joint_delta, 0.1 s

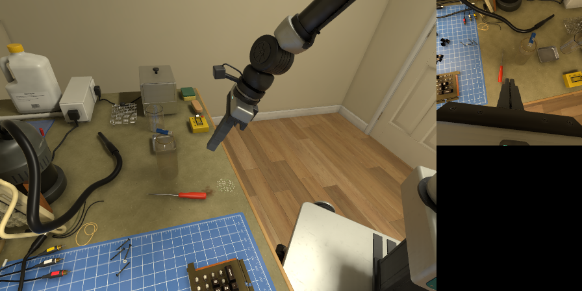R joints 1 29 2 114 30 18 127, 565 57 185, 36 18 -91, 44 -90 0, 1. Torso joints 260. Camera 338 492 582, 34 -70 -63, -87 -48 7

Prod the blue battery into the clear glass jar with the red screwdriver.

R533546555503529438457534
